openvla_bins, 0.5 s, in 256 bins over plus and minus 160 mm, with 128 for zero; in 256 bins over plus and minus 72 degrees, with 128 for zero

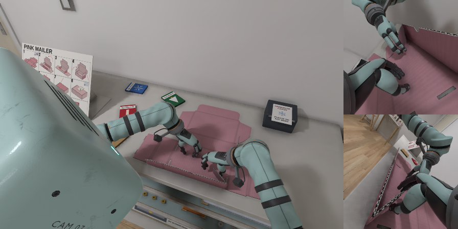R 140 197 769, -5 70 71, -79 -46 40, 40, tips 11 11 104, 18 64 106, 3 64 105. L 66 150 846, 3 75 66, -96 -17 24, 22, tips 13 -24 104, 18 -59 105, 3 -59 105. Base. Camera 691, -3 -75 -67

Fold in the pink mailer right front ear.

115 135 122 128 124 124 115 128 130 129 128 128 128 128 128 128 128 128 128 128 128 128 88 128 128 128 128 128 128 128 128 128 128 128 128
